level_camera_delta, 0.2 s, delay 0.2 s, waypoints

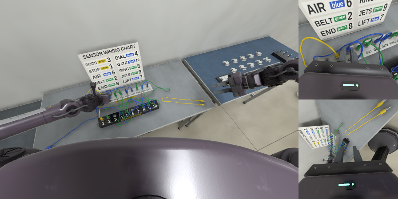R 366 458 326, -65 73 22, 54 64 -54, 28. L -292 589 372, 6 71 70, 100 0 -8, 12. Base. Head 0 60. Camera 708, 0 87 49, 100 0 0

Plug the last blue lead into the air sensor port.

R500500500500499500500 L500505499500500500488 B500500500 E499500
